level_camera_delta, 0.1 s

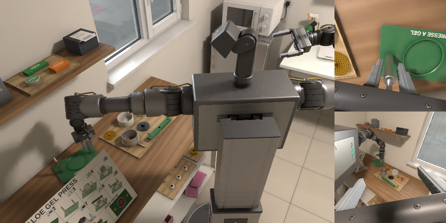R 472 599 1089, -99 15 -2, -8 -38 92, 110. L -520 1076 956, 0 100 0, -82 0 -57, 30. Base. Camera 1156, -5 66 75, 100 7 0

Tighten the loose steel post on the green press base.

R500500500 L500500500500494500470 B500500500
